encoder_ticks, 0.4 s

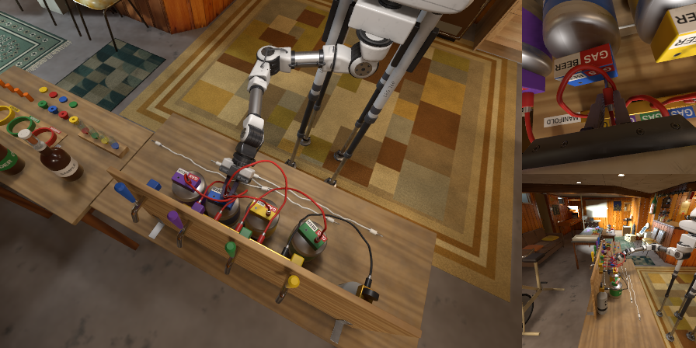R joints 74 82 -93 96 -128 40 -143, 898 -228 240, 81 -1 -59, 0 100 -2, 16. Torso joints 662. Base. Camera 1186 5 1085, -44 -17 -88, -45 89 5
2887,2986,986,3143,591,2508,422,16,662,0,0,2048

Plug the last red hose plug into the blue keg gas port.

2877,2962,971,3121,588,2506,408,0,665,0,0,2048
